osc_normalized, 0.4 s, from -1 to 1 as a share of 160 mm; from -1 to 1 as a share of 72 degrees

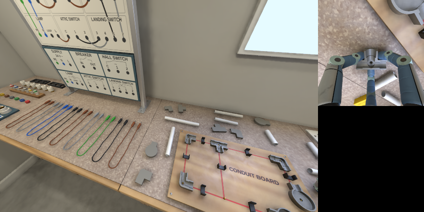R 258 -350 15, 0 -1 -100, 99 12 0, 36, tips 0 -24 146, 22 12 146, -24 14 147. Base. Camera 87 224 483, 75 12 -65, 16 -99 0

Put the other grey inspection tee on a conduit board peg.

[-0.007, 0.047, 0.107, 0.001, -0.001, -0.038, 0.74, 0.000, 0.027, -0.011, -0.023, -0.018, -0.013, 0.031, -0.017, -0.019, 0.000, 0.000, 0.000]
